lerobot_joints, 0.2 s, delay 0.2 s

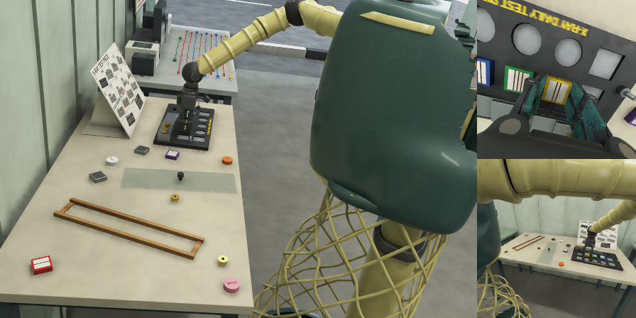R joints 93 42 53 89 -87 -52 20, 785 -284 38, 3 4 -100, -42 91 2, 43. Torso joints 840. Base. Camera -59 1178 835, 33 -81 -48, -89 -43 13
{"j1.pos": 92.5, "j2.pos": 42.0, "j3.pos": 53.2, "j4.pos": 89.1, "j5.pos": -86.5, "j6.pos": -52.3, "j7.pos": 20.1, "grip.pos": 38, "t1.pos": 840.4, "forward.pos": 0.0, "left.pos": 0.0, "turn_left.pos": 0.0}

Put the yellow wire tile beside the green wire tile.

{"j1.pos": 92.8, "j2.pos": 40.7, "j3.pos": 52.5, "j4.pos": 88.5, "j5.pos": -86.7, "j6.pos": -53.7, "j7.pos": 21.0, "grip.pos": 28, "t1.pos": 840.4, "forward.pos": 0.0, "left.pos": 0.0, "turn_left.pos": 0.0}
